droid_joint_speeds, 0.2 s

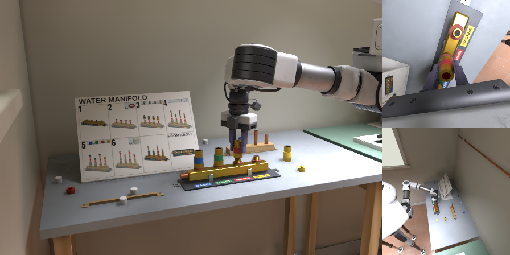R joints -65 103 97 123 83 76 -149, 645 31 922, 1 0 -100, -100 -4 -1, 30. Torso joints 666. Base. Camera -32 1021 1292, 65 -72 -24, -75 -66 -2

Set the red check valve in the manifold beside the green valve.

[0.02, -0.03, 0.07, 0.00, 0.06, -0.04, -0.01, 1.00, 0.000, 0.000, 0.000, 0.00]
